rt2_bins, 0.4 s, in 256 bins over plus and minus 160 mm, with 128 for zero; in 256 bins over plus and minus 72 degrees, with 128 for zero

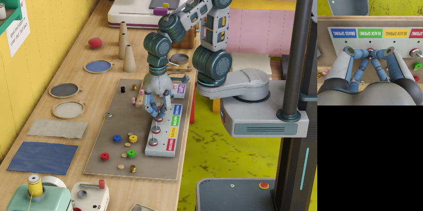R 417 213 70, 0 0 -100, 78 63 0, 19, tips 0 -19 157, 18 0 157, 0 18 157, -18 0 157. Base. Camera 366 1797 1096, 3 -84 -54, -100 -2 -1

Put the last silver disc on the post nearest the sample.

0 169 115 159 128 128 128 207 128 126 128 130 128 127 128 130 128 125 128 127 128 128 128
